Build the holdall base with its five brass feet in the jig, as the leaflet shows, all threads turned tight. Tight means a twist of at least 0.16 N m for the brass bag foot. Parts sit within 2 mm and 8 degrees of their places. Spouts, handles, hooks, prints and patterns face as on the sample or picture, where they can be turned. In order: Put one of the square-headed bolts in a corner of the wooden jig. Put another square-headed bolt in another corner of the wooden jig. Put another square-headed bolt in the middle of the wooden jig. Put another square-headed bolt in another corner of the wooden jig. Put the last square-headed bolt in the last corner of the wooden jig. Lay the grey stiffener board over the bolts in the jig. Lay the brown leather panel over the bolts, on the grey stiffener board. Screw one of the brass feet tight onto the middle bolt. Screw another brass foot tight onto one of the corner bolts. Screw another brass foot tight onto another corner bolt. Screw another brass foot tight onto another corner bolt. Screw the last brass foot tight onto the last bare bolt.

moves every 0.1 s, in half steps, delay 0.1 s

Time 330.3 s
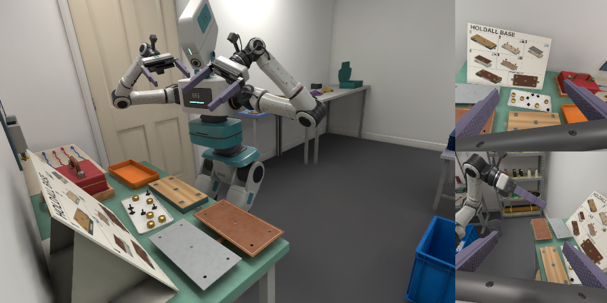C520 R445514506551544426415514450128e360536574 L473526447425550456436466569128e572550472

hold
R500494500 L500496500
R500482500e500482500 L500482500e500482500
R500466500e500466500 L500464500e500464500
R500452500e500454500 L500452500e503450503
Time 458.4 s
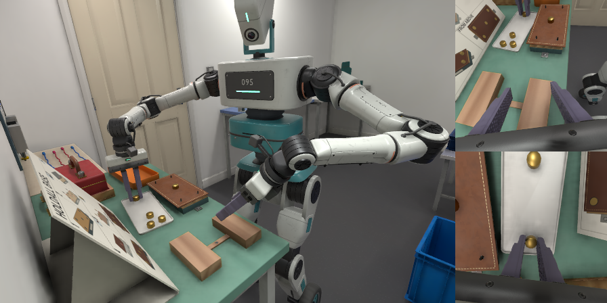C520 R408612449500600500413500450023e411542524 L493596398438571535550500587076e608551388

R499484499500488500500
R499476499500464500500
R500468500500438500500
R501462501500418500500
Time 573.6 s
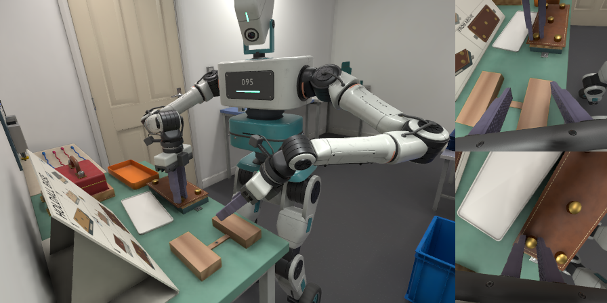C520 R454606431500600500557500582023e422553498 L493596398438571535550500587076e609551388

hold
R500500500500504500500
hold
hold
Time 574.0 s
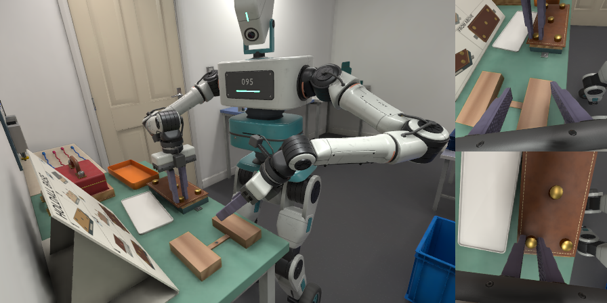C520 R454606431500600500579500561022e423555498 L493596398438571535550500587076e608551388

R500500500500492500510
R500500500500476500509
R500500500500438500500
R500500500500402500500
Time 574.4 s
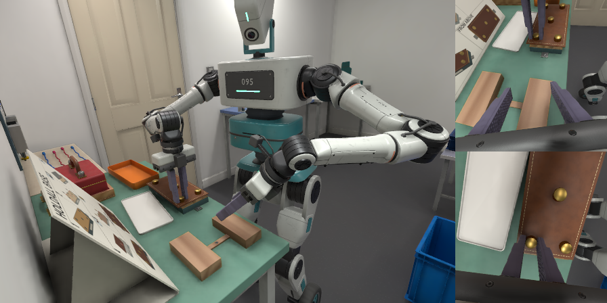C520 R454606431500600500570500571022e422554498 L493596398438571535550500587076e608551388

R499500499500384500500
R500500500500380500500
R500500500500380500500
R500500500500380500500
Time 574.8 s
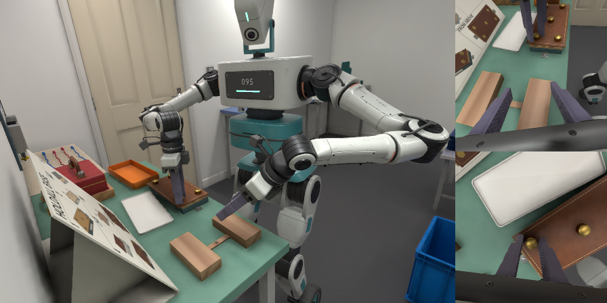C520 R453606431500600500492500600031e420550497 L493596398438571535550500587076e608551388

R500500500500380500500
R500500500499380499500
R500500500499380499500
R500498500500380500500
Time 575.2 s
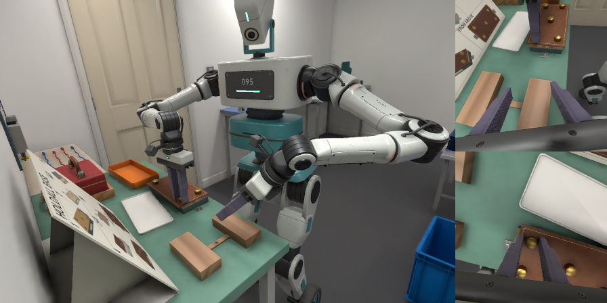C520 R453606431500600500417500555031e419545497 L493596398438571535550500587076e609551388

R501500501500380500500
R500500500500380500500
R500500500500380500500
R500498500500380500500
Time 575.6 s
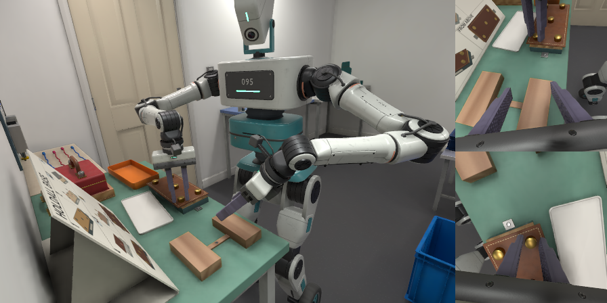C520 R453606431500600500405500469031e418542497 L493596398438571535550500587076e609551388

R500498500500380500500
R500500500500382500500
R500500500500382500500
R500500500500380500500
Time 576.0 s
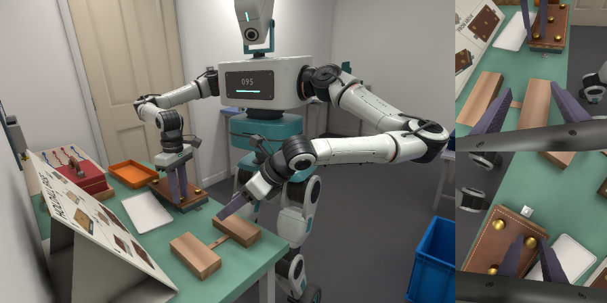C520 R453606431500600500464500407031e417539497 L493596398438571535550500587076e609551388

R500500500500380500500
R500500500500380500500
R500500500500380500500
R500498500500380500500
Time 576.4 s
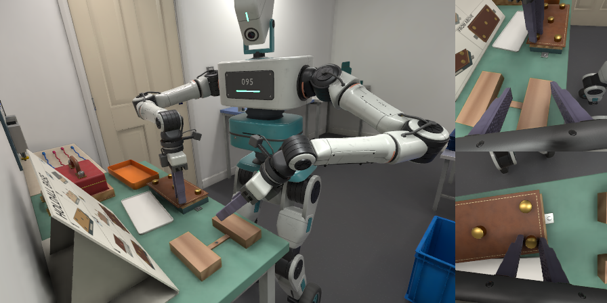C520 R454606431500600500551500414031e416536496 L493596398438571535550500587076e609551388

R500500500500380500500
R500500500500380500500
R499500499500380500500
R500500500500388500484
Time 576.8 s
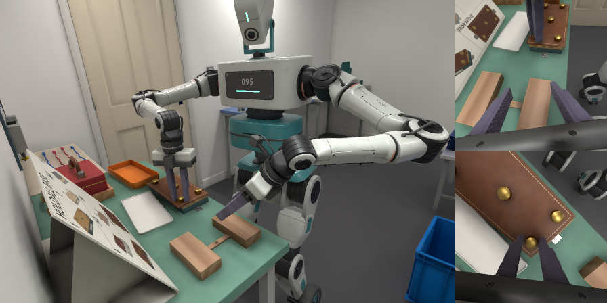C520 R454606431500600500599499487031e416534496 L493596398438571535550500587076e609551388

R500500500501434501500
R500500500500482500500
R500500500500508500500
R500500500500520500500
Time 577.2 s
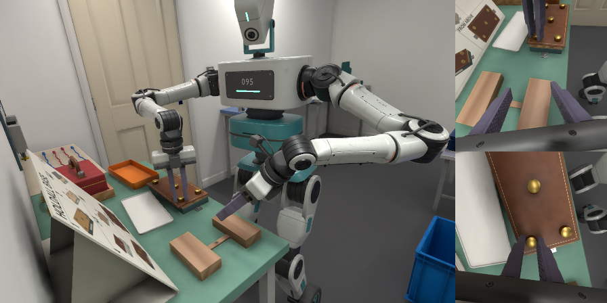C520 R454606431501600500597499526023e416532496 L493596398438571535550500587076e609551388

R500500500500558500500
R500500500500596500500
R500500500500614500490
R500500500500618500500
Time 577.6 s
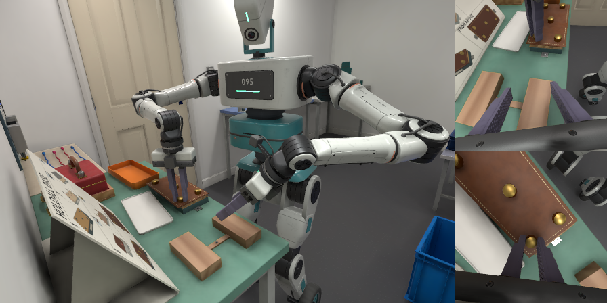C520 R453606431500600500597500475023e416534496 L493596398438571535550500587076e609551388

R500500500500618500500
R500500500500618500500
R500500500500618500500
R500500500500618500500
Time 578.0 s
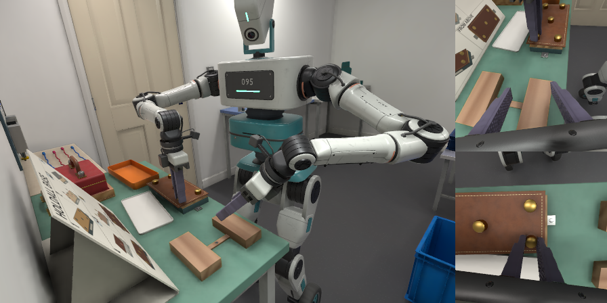C520 R453606431500600500542500409022e417536496 L493596398438571535550500587076e608551388

R501500499500618500500
R501500499500618500500
R501502499500620500500
R501502499499620499500
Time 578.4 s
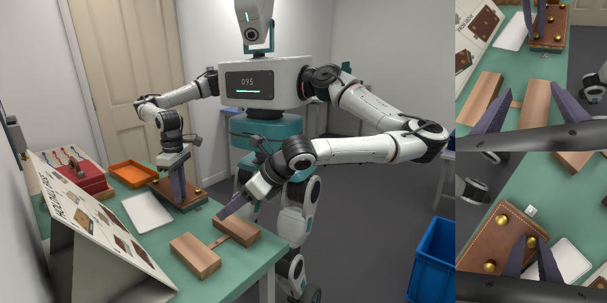C520 R453606431500600500457500410022e417539497 L493596398438571535550500587076e608551388

R501502499499620499500
R499502499500620500500
R499502499500620500500
R500500500500620500500
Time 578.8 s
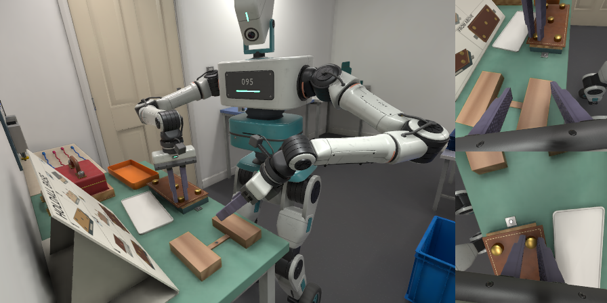C520 R454606431500600500403500476024e418542497 L493596398438571535550500587076e609551388

R500500500500620500500
R500500500500618500500
R500500500500620500500e503510500
R500502500500620500500
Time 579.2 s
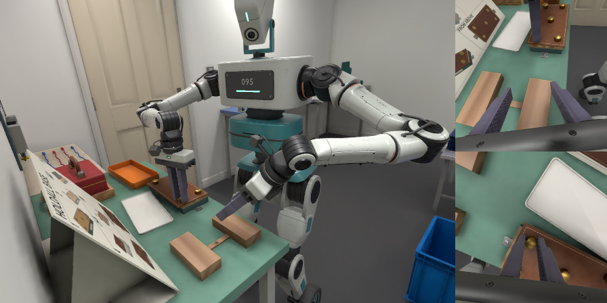C520 R453606431500600500420500560023e419545497 L493596398438571535550500587076e609551388

R500502500501620499500
R500500500501612499500
R500500500500570500500
hold
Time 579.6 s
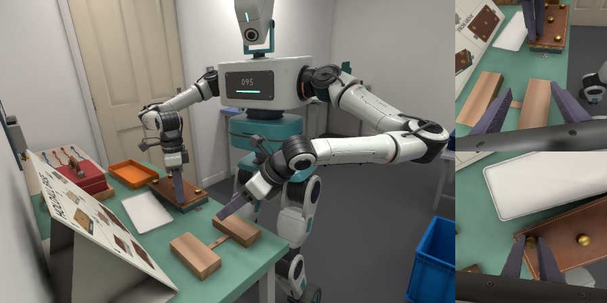C520 R453606431500600500489500599023e420548497 L493596398438571535550500587076e608551388

hold
R501500499500502500500
hold
hold
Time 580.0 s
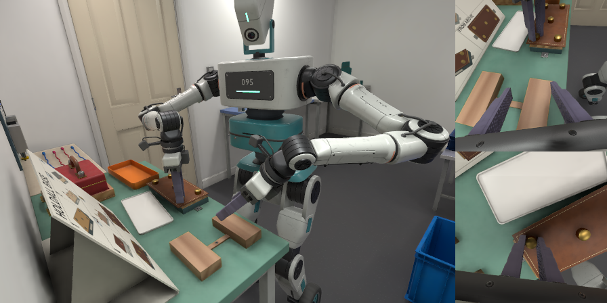C520 R453606431500600500494500600023e420549497 L493596398438571535550500587076e609551388

R500500500500536500500
R500500500500572500500
R501500499500586500500
R499500499500588500500
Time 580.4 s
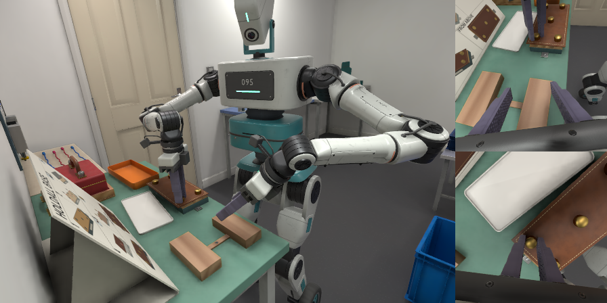C520 R454606431500600500527500596023e420550498 L493596398438571535550500587076e609551388

R499500499500588500500
R501502499500582500500
R499502499500552500500
hold
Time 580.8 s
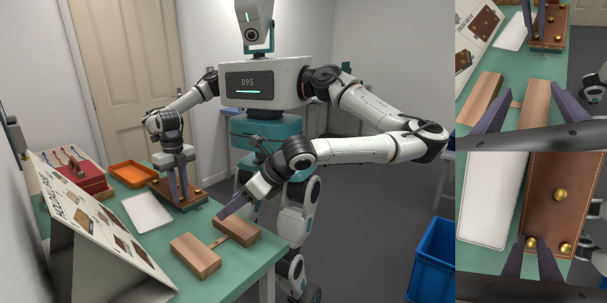C520 R454606431500600500577500564023e422554497 L493596398438571535550500587076e609551388

hold
hold
R499500499500502500511
hold
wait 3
